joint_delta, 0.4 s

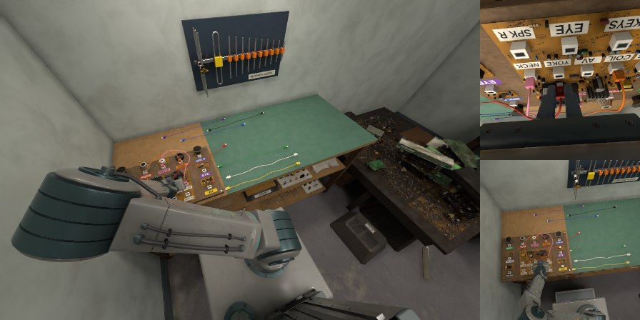R joints -79 44 -39 129 18 -11 35, 467 274 69, 62 1 -79, -2 100 0, 13. Torso joints 519. Base. Camera -7 123 745, 58 -23 -78, -37 -93 0

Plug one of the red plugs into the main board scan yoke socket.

R507502510501496491500487 B500500500
